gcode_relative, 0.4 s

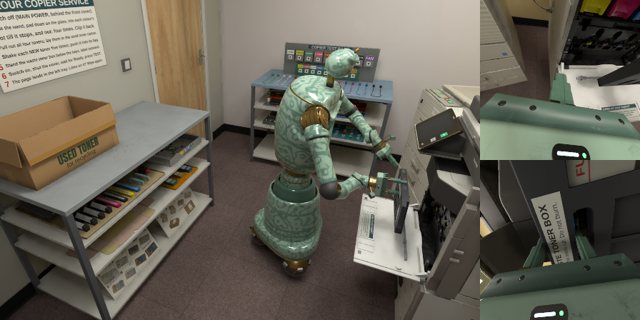R 548 -131 785, 100 0 7, 7 0 -100, 54. L 532 186 739, 77 -19 -61, -24 -97 0, 0. Base. Camera 299 -1523 1629, -35 79 -50, 92 40 0

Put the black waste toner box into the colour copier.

T1 G91 G1 X-0.9 Y0.2 Z-35.8 A0.0 B0.0 C0.0 S43.4
T2 G91 G1 X-0.1 Y0.6 Z-36.3 A0.0 B0.0 C0.0 S1.0
